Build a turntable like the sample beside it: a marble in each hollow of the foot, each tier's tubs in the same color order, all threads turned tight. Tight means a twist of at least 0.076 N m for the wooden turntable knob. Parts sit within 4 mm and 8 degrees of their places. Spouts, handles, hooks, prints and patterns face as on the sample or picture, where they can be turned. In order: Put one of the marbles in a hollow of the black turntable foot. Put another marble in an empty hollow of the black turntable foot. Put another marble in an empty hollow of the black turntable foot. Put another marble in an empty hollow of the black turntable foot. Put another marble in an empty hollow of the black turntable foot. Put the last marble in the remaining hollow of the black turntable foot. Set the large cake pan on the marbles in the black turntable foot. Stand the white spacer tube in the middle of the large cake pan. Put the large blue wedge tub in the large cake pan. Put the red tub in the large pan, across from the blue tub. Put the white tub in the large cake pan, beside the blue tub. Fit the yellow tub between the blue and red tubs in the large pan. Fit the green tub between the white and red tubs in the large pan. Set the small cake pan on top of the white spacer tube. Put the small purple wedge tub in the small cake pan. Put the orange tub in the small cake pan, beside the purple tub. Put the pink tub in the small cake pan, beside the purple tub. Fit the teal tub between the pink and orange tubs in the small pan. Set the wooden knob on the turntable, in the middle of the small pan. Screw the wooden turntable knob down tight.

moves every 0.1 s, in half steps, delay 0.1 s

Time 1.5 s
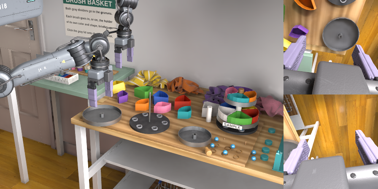C524 R465641549500600500454500411094e381612525 L482637641500600500454500411094e457530700

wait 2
L505502496498500499500
L513502491496500495500
L520504484494500491500
L527506477489498488500e485534509
L535504472488498485500e473548516
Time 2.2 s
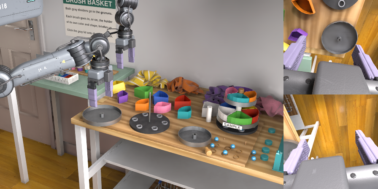C524 R465641549500600500454500411094e381612525 L485637639504600497454499411094e457531700

L541504467486498481500e475548513
L551502466485496479500e475550510
L556502465485494476500e471558508
L563500462486492474500e472564506
L566496464484490473500e468572498
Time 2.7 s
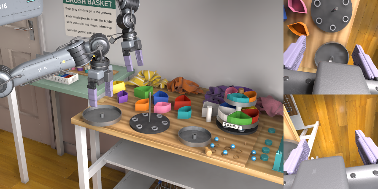C524 R465641549500600500454500411094e381612525 L499638629525595483457495410094e449549703

L569492466485486471500e466578494
L569490471487484472500e465584487
L569488473488482474500e465588480
L565490480490478475500e465588470
L559494486494476477500e463590462
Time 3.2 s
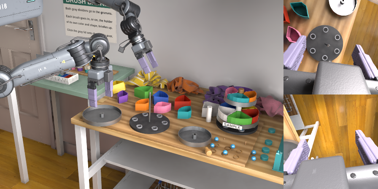C524 R465641549500600500454500411094e382612525 L516636622548585477467493406094e441567701

L551496488495474482500e467590452
L545500489494472487500e470588443
L537504491497470491500e471584434
L525510490497468498500e473578428
L515514488496466502500e475570420
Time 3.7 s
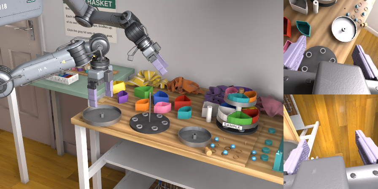C524 R465641549500600500454500411094e382612525 L530635618565575488491492401094e432592686

L504518486495464508500e478564417
L489522484493464515500e481556414
L478524479493462519500e484546414
L465524473491462525500e487538413
L453524465490462530500e489530414
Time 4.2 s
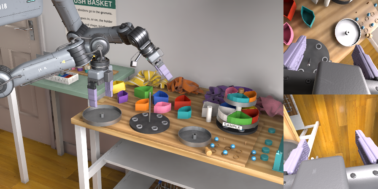C524 R465641549500600500454500411094e382612525 L530641614557582505527487404094e426609662

L448520459489466531500
L440518452488470533500
L440512449488474533500e492512428
L441508448489478531500e493508436
L444504447489482528500e493506441
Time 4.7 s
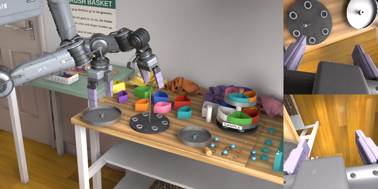C524 R465641549500600500454500411094e382612525 L515646602527596508558491419094e423616639

L449500453490488527500e495502449
L459496460490492522500
L468494468494492517500
L476496478497494512500
L487498487497498508500
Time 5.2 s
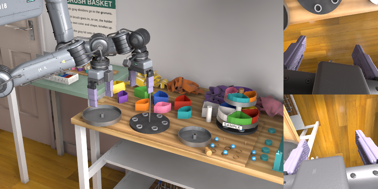C524 R465641549500600500454500411094e381612525 L501646589502600501569499428094e421616625

hold
L498500499
hold
hold
hold
Re503500492
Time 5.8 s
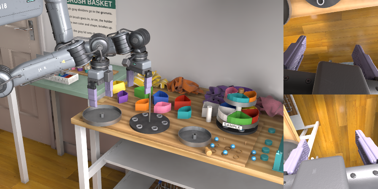C524 R465641549500600500454500411094e381612525 L500646588500600500569500428094e421616624

Re508498484
Re511496479
Re513496480
hold
hold
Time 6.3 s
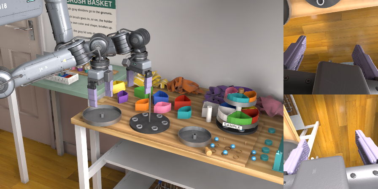C524 R465641549500600500454500411094e384611521 L500646588500600500569500428094e421617624

hold
B500500501
B502499505
B504498511
B506497518
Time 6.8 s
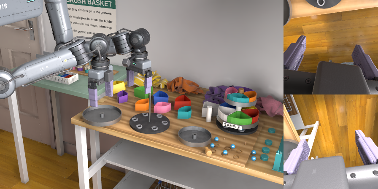C524 R465642550500600500455500411094e384611521 L500646589500600500570500429094e421617624

B508496525
B510495532
B512494538
B515493543
B517492549
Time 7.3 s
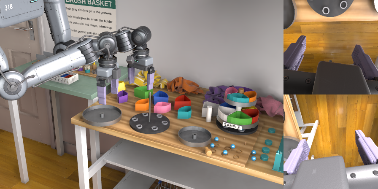C524 R472641556500600500465500406094e394611518 L502646599500600500578500437094e419617624

B518491554
B519490559
B521490564
B523490568
B524489571
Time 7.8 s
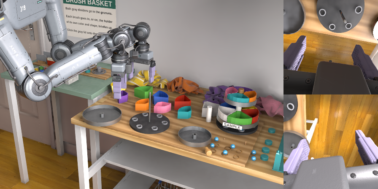C524 R482642570500600500487500401094e414611516 L502646619500600500590500457094e416617625

B525489574
B526489577
B526488579
B527488581
B527488582
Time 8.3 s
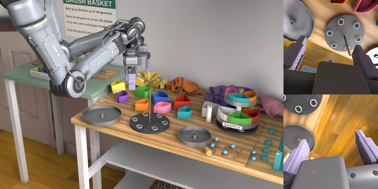C524 R491641592500600500517500401094e441611519 L495646644500600500599500485094e411617624

B528488582
B528487582
B527487582
B526488580
B526489578
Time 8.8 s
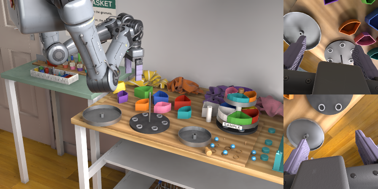C524 R492642619500600500550500413094e473611535 L479646669500600500598500520094e406617621

B526489576
B525489574
B523489570
B522490566
B521490562
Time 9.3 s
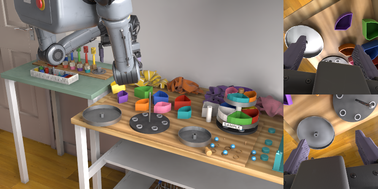C524 R487641638500600500570500429094e489611551 L461646684500600500590500544094e404617619

B519491557
B517492552
B515493547
B514493541
B512494535
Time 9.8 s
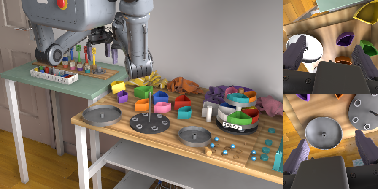C524 R480641653500600500584500445094e499611568 L445646692500600500579500562094e402617617

B509495529
B507496523
B505497516
B503499509
hold
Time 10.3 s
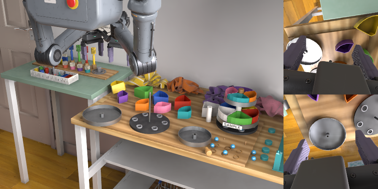C524 R476641658500600500588500453094e503611577 L438646694500600500573500569094e401617615

hold
hold
E497500
E480500
E453500
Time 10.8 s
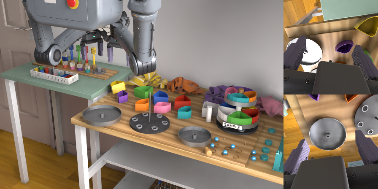C524 R476641659500600500588500453094e503611577 L437646694500600500572500569094e401617615

E420500
E390500
E368500
E355500
E353500
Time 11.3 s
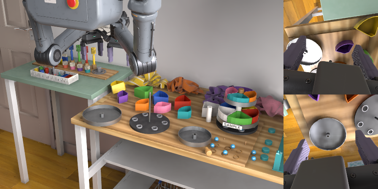C524 R476641659500600500588500453094e503611577 L437646694500600500572500569094e401617615

E363500
E383501
E412501
E447500
hold
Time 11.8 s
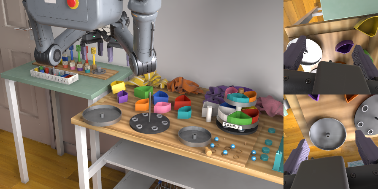C524 R476641659500600500588500453094e503611577 L437646694500600500572500569094e401617615

hold
hold
hold
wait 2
R502516499
R505536496500502500500
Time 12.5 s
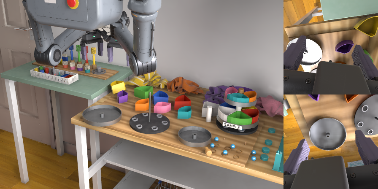C524 R476642659500600500588500453094e503612577 L437646694500600500572500569094e401617615

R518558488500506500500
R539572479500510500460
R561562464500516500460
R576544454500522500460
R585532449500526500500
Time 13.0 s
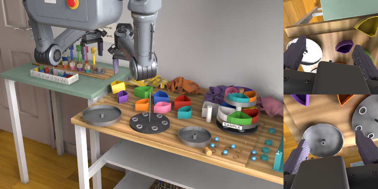C524 R486657652500600500583500444090e506615564 L437646694500600500572500569094e401617615

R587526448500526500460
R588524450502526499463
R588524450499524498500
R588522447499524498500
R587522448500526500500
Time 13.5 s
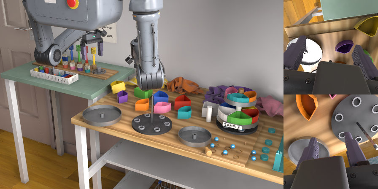C524 R511665638500600500567500426040e511617548 L437646694500600500572500569094e401617615

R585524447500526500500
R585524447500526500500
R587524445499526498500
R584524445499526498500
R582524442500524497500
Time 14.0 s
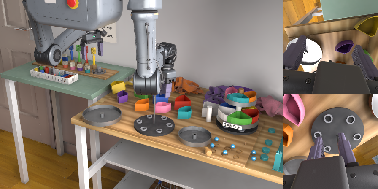C524 R532670624499600500548500412031e507617540 L437646694500600500572500569094e401617615

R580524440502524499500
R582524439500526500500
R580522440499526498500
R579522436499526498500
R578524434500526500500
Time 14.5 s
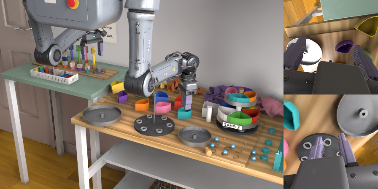C524 R555677608500600500525500403031e501617538 L437646694500600500572500569094e401617615

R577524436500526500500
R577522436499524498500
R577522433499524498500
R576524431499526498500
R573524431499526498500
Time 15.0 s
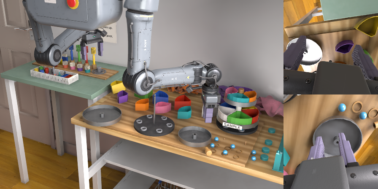C524 R577684589500600500501500400031e500618546 L437646694500600500572500569094e401617615

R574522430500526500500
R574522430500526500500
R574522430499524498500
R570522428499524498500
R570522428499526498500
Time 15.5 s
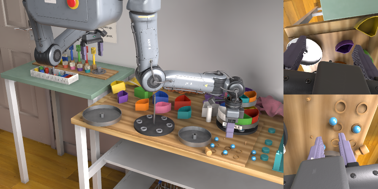C524 R599691567500600500474500403031e516616554 L437646694500600500572500569094e401617615

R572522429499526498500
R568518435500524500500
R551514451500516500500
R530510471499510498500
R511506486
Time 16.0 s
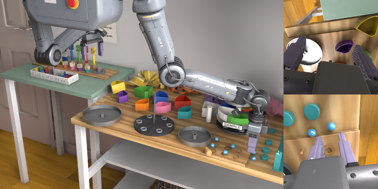C524 R616696550500600500455500411031e533612554 L437646694500600500572500569094e401617615

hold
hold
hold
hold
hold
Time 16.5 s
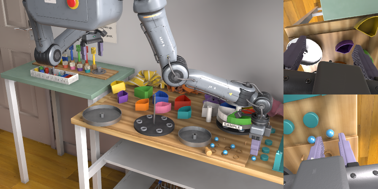C524 R617697549500600500454500411031e533612554 L437646694500600500572500569094e401617615

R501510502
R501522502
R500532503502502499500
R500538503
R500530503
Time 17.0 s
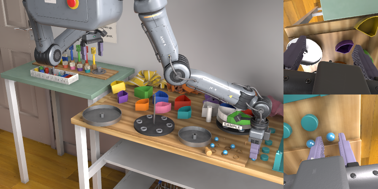C524 R617703550500600500453500412031e536611555 L437646694500600500572500569094e401617615

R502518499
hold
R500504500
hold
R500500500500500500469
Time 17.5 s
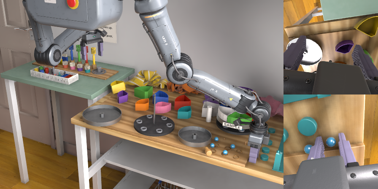C524 R617706550501600500453501412031e537610555 L437646694500600500572500569094e401617615

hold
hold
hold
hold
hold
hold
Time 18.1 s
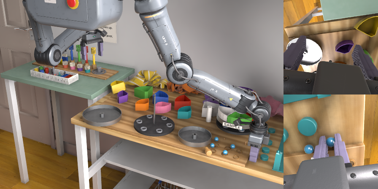C524 R617706550501600500453500412016e537610555 L437646694500600500572500569094e401617615

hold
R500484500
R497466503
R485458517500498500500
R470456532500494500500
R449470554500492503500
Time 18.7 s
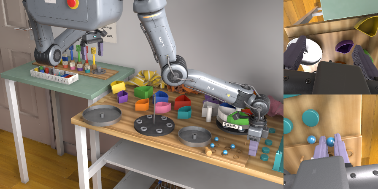C524 R615698552501600500454501411016e532612555 L437646694500600500572500569094e401617615

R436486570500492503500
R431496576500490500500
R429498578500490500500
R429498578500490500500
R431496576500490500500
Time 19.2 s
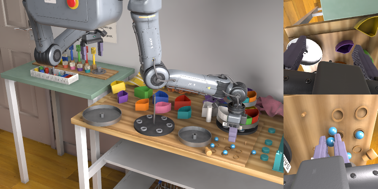C524 R595695574501600500463500407016e511616557 L437646694500600500572500569094e401617615

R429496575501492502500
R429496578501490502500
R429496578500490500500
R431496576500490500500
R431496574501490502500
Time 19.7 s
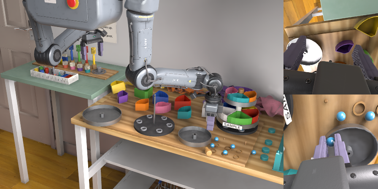C524 R577694593501600500471500404016e502617557 L437646694500600500572500569094e401617615

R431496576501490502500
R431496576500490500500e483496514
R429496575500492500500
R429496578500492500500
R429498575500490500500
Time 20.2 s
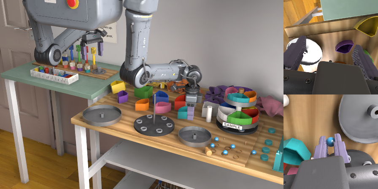C524 R556693617500600500481500402016e496616560 L437646694500600500572500569094e401616615

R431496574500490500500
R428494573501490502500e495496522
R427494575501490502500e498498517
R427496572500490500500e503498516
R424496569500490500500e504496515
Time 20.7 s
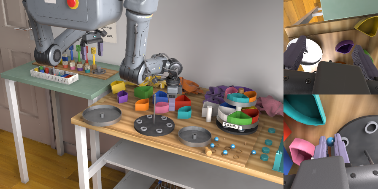C524 R535691637501600500490500400016e496615566 L437646694500600500572500569094e401617615

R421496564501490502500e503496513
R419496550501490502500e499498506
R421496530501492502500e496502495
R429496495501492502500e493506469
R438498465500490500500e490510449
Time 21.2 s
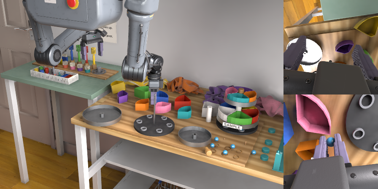C524 R514690647500600500499500400016e496615564 L437646694500600500572500569094e401617615

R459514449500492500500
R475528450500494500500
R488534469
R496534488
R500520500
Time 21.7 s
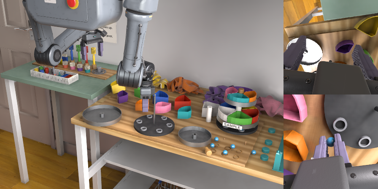C524 R507697637500600500504500400016e491616556 L437646694500600500572500569094e401617615

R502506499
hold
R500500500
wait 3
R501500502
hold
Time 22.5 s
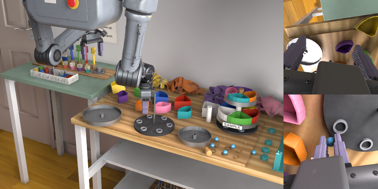C524 R507698637501600500504500400016e490616556 L437646694500600500572500569094e401617615

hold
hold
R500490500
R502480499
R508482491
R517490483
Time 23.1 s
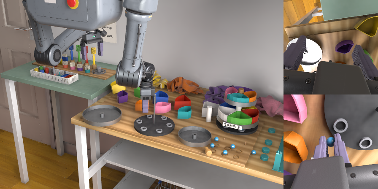C524 R507696638501600501504501400016e491616555 L437646694500600500572500569094e401617615

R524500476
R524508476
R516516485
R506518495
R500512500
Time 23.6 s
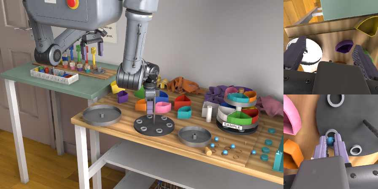C524 R513697632500600500504500400016e491617551 L437646694500600500572500569094e401617615

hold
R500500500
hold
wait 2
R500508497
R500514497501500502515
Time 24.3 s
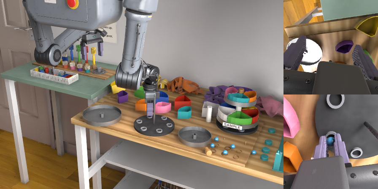C524 R513699632501600500504500400016e491616552 L437646694500600500572500569094e401617615

R499510498
R500502500500498500500
R500500500
hold
hold
R500484500
